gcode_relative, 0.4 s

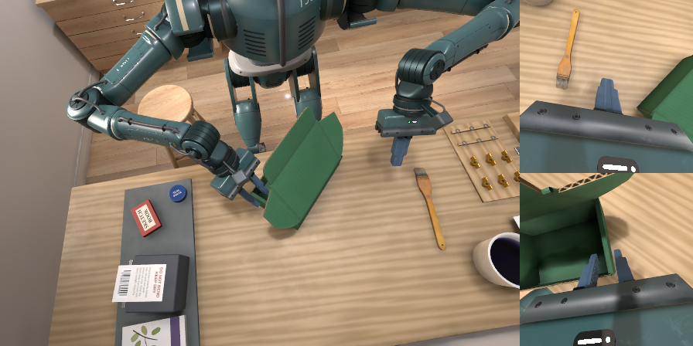R 476 -125 78, 38 43 -82, 72 -70 -3, 28. L 460 212 110, 53 -8 -84, -16 -99 0, 0. Base. Camera 680 -102 680, -40 -2 -91, 16 98 -9

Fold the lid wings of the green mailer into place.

T1 G91 G1 X17.8 Y19.7 Z-38.5 A-1.0 B-1.0 C0.0 S0.0
T2 G91 G1 X0.0 Y0.0 Z0.0 A0.0 B0.0 C0.0 S0.1
